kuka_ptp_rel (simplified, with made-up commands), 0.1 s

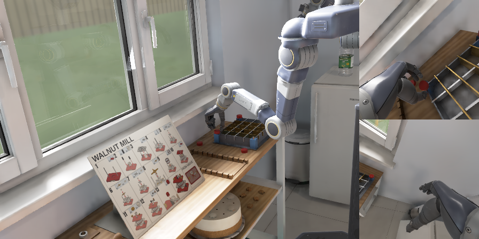R joints 74 84 -49 100 77 -96 18, 460 -375 422, 0 0 -100, 100 0 0, 96, tips 15 -12 123, 21 106 124, 4 106 125, -13 107 122, -28 104 102. L joints -12 21 4 85 -8 -69 13, 564 145 79, 0 -1 -100, -100 -8 0, 36, tips 15 -20 125, 24 -72 125, 6 -72 125, -10 -41 65, -22 -40 59. Torso joints 616. Base. Camera -590 1290 706, 74 -59 -33, -65 -75 -10

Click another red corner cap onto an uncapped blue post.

L: GRIP(35.5)
